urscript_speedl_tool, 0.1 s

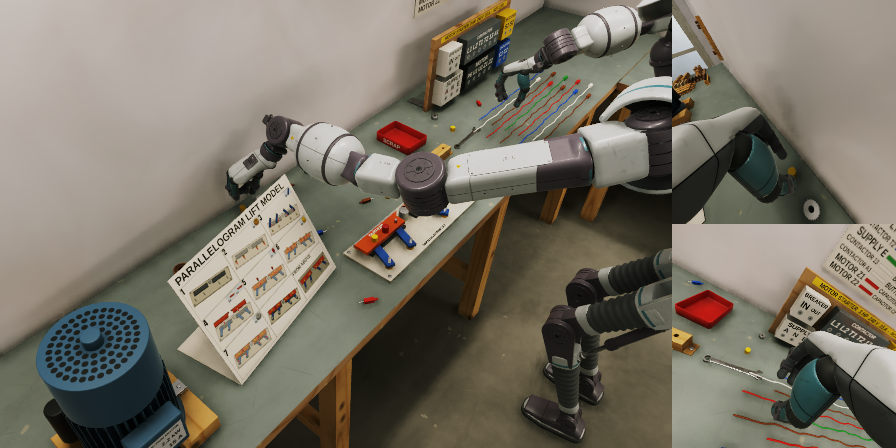R 603 932 1690, 0 100 -1, -62 0 79, 39, tips 21 28 153, 34 87 155, 9 88 154. L -273 1015 1273, -13 97 23, 83 -2 56, 16, tips 21 -32 153, 23 -84 155, 8 -54 93. Base. Camera 1085, 0 67 74, 100 0 0

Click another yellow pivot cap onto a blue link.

speedl(in_tool([0.000, 0.000, 0.000, 0.00, 0.00, 0.00]), a=5) # right
rq_move(172) # right
set_thumb([0.000, 0.000, 0.000]) # right
set_index([0.000, 0.000, 0.000]) # right
set_middle([0.000, 0.000, 0.000]) # right
speedl(in_tool([-0.006, -0.009, 0.051, 0.00, 0.00, 0.00]), a=5) # left
rq_move(219) # left
set_thumb([0.000, 0.000, 0.000]) # left
set_index([0.000, 0.000, 0.000]) # left
set_middle([0.000, 0.000, 0.000]) # left
set_base([0.000, 0.000, 0.00])
